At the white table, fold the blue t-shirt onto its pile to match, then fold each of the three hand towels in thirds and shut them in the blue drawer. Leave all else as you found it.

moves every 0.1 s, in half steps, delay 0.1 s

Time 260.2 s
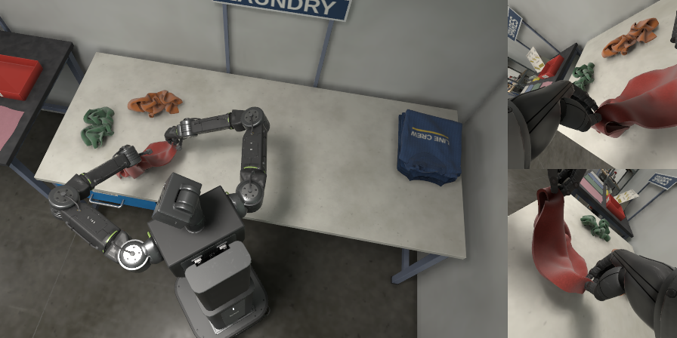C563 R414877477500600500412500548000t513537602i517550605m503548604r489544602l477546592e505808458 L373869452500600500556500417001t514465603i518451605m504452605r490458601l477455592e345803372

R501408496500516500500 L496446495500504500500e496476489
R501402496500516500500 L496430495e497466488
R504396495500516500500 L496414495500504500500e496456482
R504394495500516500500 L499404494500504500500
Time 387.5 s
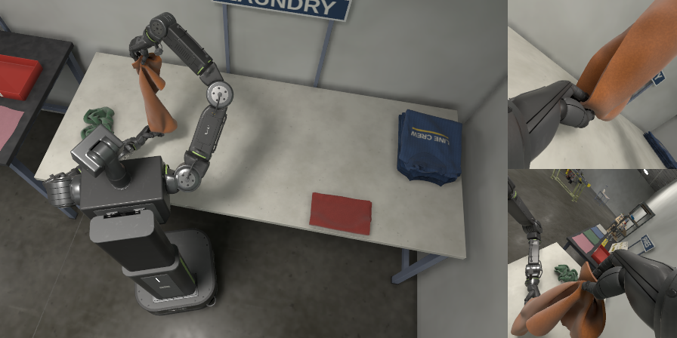C563 R399775503492600500401492507000t517534604i513549606m503546604r489541602l477542592e473768459 L398881492600504502502500400000t510453599i518454605m502456604r489459602l476458592e302868417

R568560506500532500500 L438454506494484521500
R576566505500534500500e582530464 L435450507493482522500
R578568506500536500500 L432448507492482524500e454474481
R578568506500536500500 L432446507492482524500e454468488
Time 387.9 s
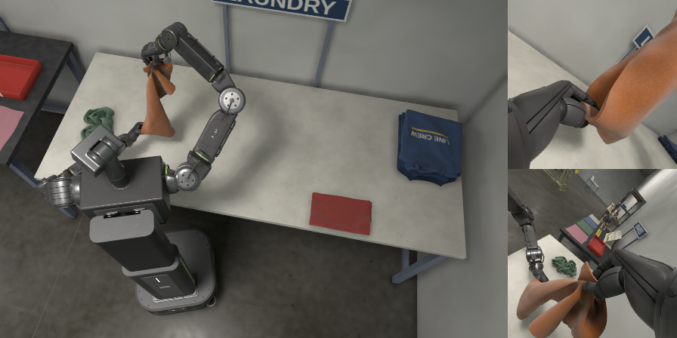C563 R409784504492600502403492523001t517534604i513549606m503546604r489541602l477542592e483772455 L389874493598515510511497401000t510453599i518454605m503456604r489459602l476458592e297866413

R577568507500536500500 L431446509494482525500
R574568508500536500500 L434446508492482524500
R563574502502536501500 L445436507489480524500
R551580498503536502500 L459422504485476524500
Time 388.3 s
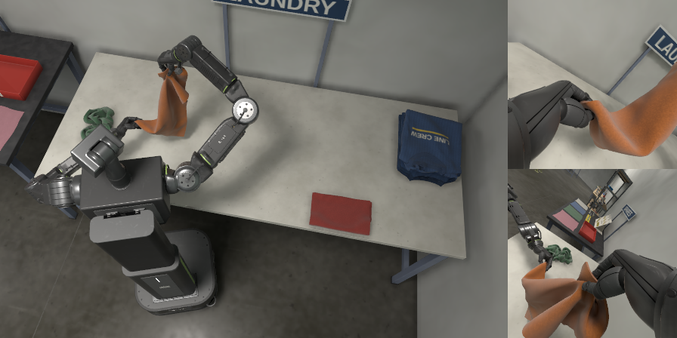C563 R421795506492600503410491542001t516534604i513549606m503546605r489541602l477542592e495778449 L378866495594529519521495402000t510453598i518454605m503456604r489459602l476458592e290861411

R539582494505536504500 L470412503482474524500
R534584495505538504500 L476408502480472523500e498462553
R532584494504538505500 L476408502479472524500
R531586496504538505500 L476408502479472524500
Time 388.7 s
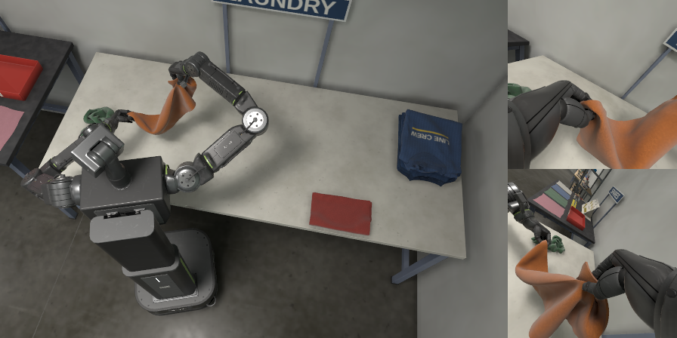C563 R428809506491599508420488559001t516534604i513549606m503546605r489541602l477542592e504785443 L373854496586543528536489407000t510452598i518454605m503456604r489459602l476458592e287856415

R530586493504536505500 L477406500479474524500e505428584
R530586493505536504500 L479406502479474524500e499400589
R530584493505536504500 L482408501479474524500e484346588
R528580493505536504500 L482412501480474523500e475298574
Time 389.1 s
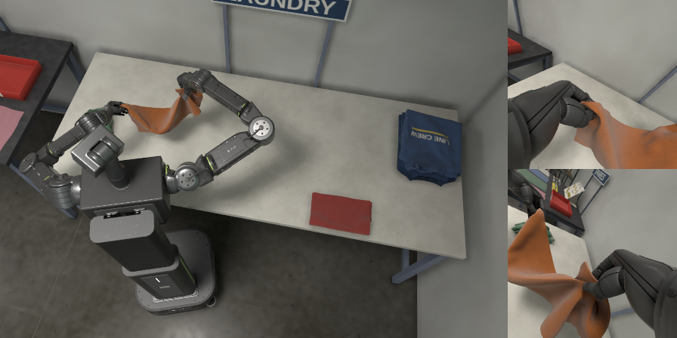C563 R433823506490599511434485574001t515534604i513549606m503547605r489541602l477542592e510792437 L369840497575557534551484415000t510452598i518455605m503456604r489459602l476458592e288846428

R522560494505528504500t501521490i503484494m500494498r500501500l500502500 L482428501484478518500e479304549
R514536495505518504500t499508497i503491497m500498499r500505500l500504500 L483446500488484513500e486346525
R506514495t498495500i503501499m500504500r500510500l499512500e504512495 L486462499490488510500e494392511
R504506495503504502500t497497500i502499499m500501500r500506500l500505500e503502492 L490468497492492507500e500414507
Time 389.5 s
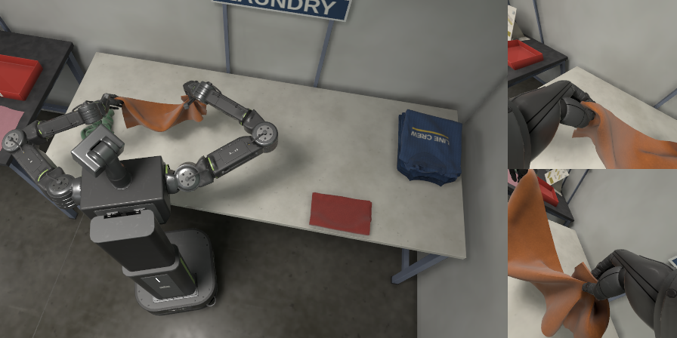C563 R437832505490598515446482582003t515532604i516549606m503548606r489544602l477545592e513797434 L366829498565566537562482423000t510452598i518455605m503456604r489459602l476458592e284817437

R504502495503502502500t497492500i502505499m500506499r500508500l500505499 L492472497494492505500e505426504
R504502495505502504500t498495500i502503500m500502500r500503500l501502499 L495474496494492505500e506430502
R504502495505504504500t499492500i501508500m500507500r500507500l500507500 L495474496494492505500e509436502
R504502495t500498500i500503500m500502500r500503500l500505500 L497474498494492505500e512436501
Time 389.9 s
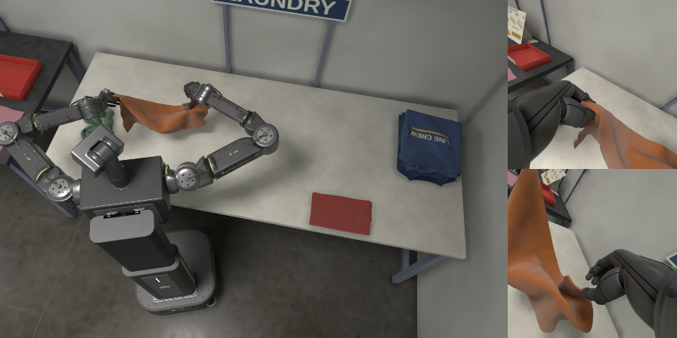C563 R437833505489598517448479583015t512525604i518552605m503553605r489553602l477552591e513797432 L365825498561569538566482427000t511452598i518455605m503456604r489459602l476458592e284805438

R504502495504504501500t500494500i499507500m500507500r501507500l500509500 L497474498494492505500e512444501
R504500495504504501500t501498500i499502500m500502500r501503500l500504500 L495474496492492504500e513446500
R504500495504504501500t500493500i500507500m500507500r500507500l500507500 L495474496492492504500e512446497
R504498495503504502500t500498500i500501500m500502500r500502500l500502500 L495474496492492504500e514444495
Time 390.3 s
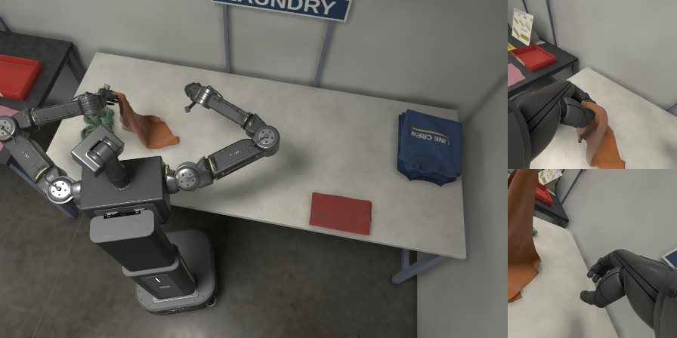C563 R438833505488597520450477584026t513520604i518559605m503558605r490559602l477561592e514798431 L365821498558572538569481431000t511452598i518455605m503456604r489459602l476458592e286795438

R504498495505504504500t500494500i500506500m500507500r500506500l500506500 L495474496494492505500e514448495
R504498495505506504500t500498500i500502500m500502500r500502500l500502500 L495474496494492505500e512452494
Rt500493500i500507500m500506500r500506500l500506500 L495474496494492505500e516452495
R502500494505504504500t500498500i500502500m500501500r500502500l500501500 L495472496492490504500e518450493
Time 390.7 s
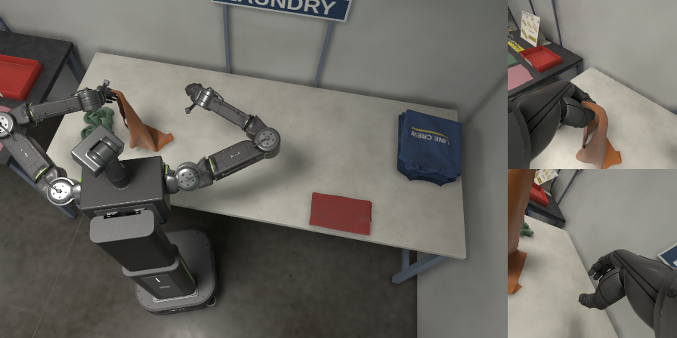C563 R439833505487597523453474584036t512515604i518564605m503564605r490564602l476566592e515799429 L364818497554575537573480434000t511452598i518455605m503456604r489459602l476458592e288787437

R495502484505504514500t500496500i500504500m500504500r500504500l500504500 L494458498486486505500e527430488
R490506470507502528500t500498500i500501500m500502500r500502500l500502500 L492440497479482504500e538408479
R484508458507500538500t500497500i500503500m500503500r500503500l500503500 L490424497475478504500e551390468
R483510452508500543500i500501500 L491416496472474504500e560384460
